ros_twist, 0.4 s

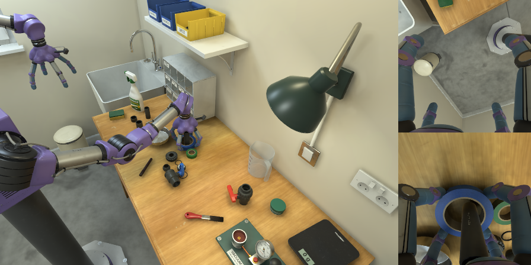R 760 -235 24, 0 0 -100, -96 -27 0, 103, tips 0 -62 178, 62 0 178, 0 60 178, -61 0 178. L 444 405 349, 0 0 -100, 0 -100 0, 195, tips 0 110 179, 110 0 179, 0 -110 179, -110 0 179. Camera 17 -936 968, 59 48 -65, 63 -78 -1

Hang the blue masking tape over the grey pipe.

right_twist: {linear: {x: -0.023, y: -0.039, z: -0.005}, angular: {x: 0.00, y: 0.00, z: 0.00}}
right_gripper: {position: 0.089}
right_thumb: {thumb_x: 0.000, thumb_y: 0.000, thumb_z: 0.000}
right_index: {index_x: 0.000, index_y: 0.000, index_z: 0.000}
right_middle: {middle_x: 0.000, middle_y: 0.000, middle_z: 0.000}
right_ring: {ring_x: 0.000, ring_y: 0.000, ring_z: 0.000}
left_twist: {linear: {x: 0.000, y: 0.000, z: 0.000}, angular: {x: 0.00, y: 0.00, z: 0.00}}
left_gripper: {position: 0.195}
left_thumb: {thumb_x: 0.000, thumb_y: 0.000, thumb_z: 0.000}
left_index: {index_x: 0.000, index_y: 0.000, index_z: 0.000}
left_middle: {middle_x: 0.000, middle_y: 0.000, middle_z: 0.000}
left_ring: {ring_x: 0.000, ring_y: 0.000, ring_z: 0.000}
